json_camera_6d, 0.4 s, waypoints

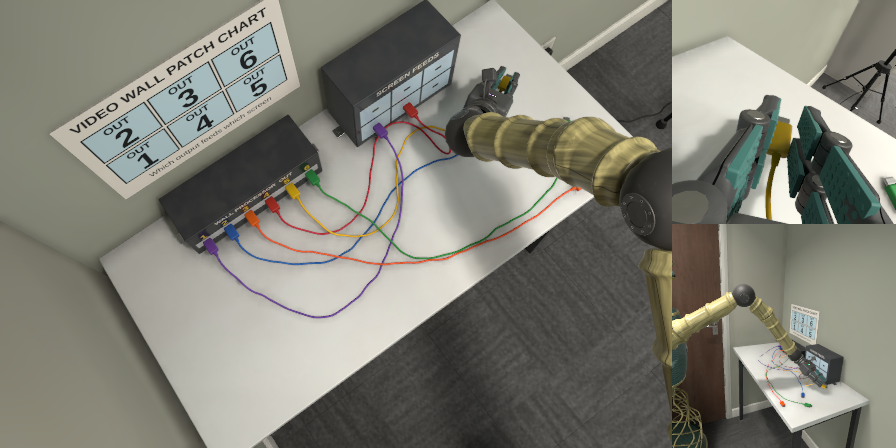R 359 -301 1245, 48 -57 67, 86 46 -22, 19. Base. Camera 1185, -8 -32 -94
{"arm": {"position": [0.359, -0.301, 1.245], "rotation": [0.182, -0.677, -0.713, 0.858, 0.464, -0.221], "gripper": 0.019}, "base": [0.000, 0.000, 0.000]}

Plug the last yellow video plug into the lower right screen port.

{"arm": {"position": [0.319, -0.287, 1.233], "rotation": [-0.026, -0.735, -0.677, 0.994, 0.056, -0.099], "gripper": 0.000}, "base": [0.000, 0.000, 0.000]}
